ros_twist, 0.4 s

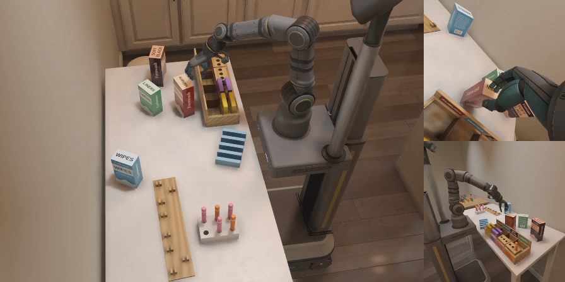R 400 -205 213, 0 -2 -100, 100 1 0, 28, tips 13 19 105, 18 60 105, 3 60 105. Base. Camera 534 1112 1373, -9 -64 -76, -99 14 1

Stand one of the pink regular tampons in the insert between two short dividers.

twist: {linear: {x: 0.059, y: 0.230, z: 0.004}, angular: {x: 0.01, y: -0.01, z: 0.01}}
gripper: {position: 0.028}
thumb: {thumb_x: 0.000, thumb_y: 0.000, thumb_z: 0.000}
index: {index_x: 0.000, index_y: 0.000, index_z: 0.000}
middle: {middle_x: 0.000, middle_y: 0.000, middle_z: 0.000}
cmd_vel: {linear: {x: 0.000, y: 0.000}, angular: {z: 0.000}}
